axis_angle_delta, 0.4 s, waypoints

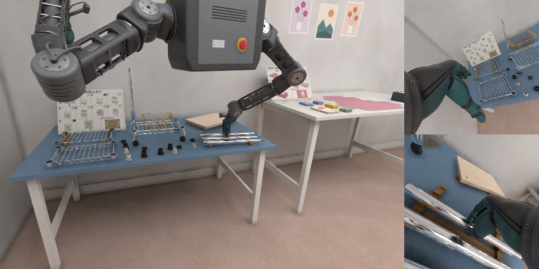R 318 -350 37, 2 -3 -100, 92 -40 3, 15, tips 16 31 124, 22 61 125, 4 61 125, -13 61 122. L 295 458 500, 0 0 -100, -100 0 0, 96, tips 15 12 123, 21 -106 124, 4 -106 125, -13 -107 122. Base. Camera -744 535 529, 78 -52 -34, -55 -84 2

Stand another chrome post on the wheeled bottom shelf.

right position: 0.7 0.5 7.4; rotation: -0.55 -0.66 0.52 0.9; gripper: 0.0; thumb: 0.2 2.4 -0.9; index: -0.1 -1.5 -0.6; middle: 0.0 -0.7 -0.3; ring: 0.0 -0.5 -0.1
left position: 0.0 0.0 0.0
base: 0.0 0.0 0.0
